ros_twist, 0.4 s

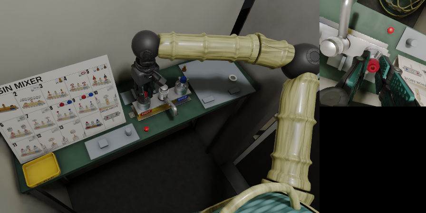R 636 6 132, 0 0 -100, -28 96 0, 22. Base. Camera 147 155 832, 50 -22 -84, -29 -95 8

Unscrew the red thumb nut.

twist: {linear: {x: -0.001, y: -0.001, z: 0.006}, angular: {x: 0.00, y: -0.01, z: -1.02}}
gripper: {position: 0.037}
cmd_vel: {linear: {x: 0.000, y: 0.000}, angular: {z: 0.000}}
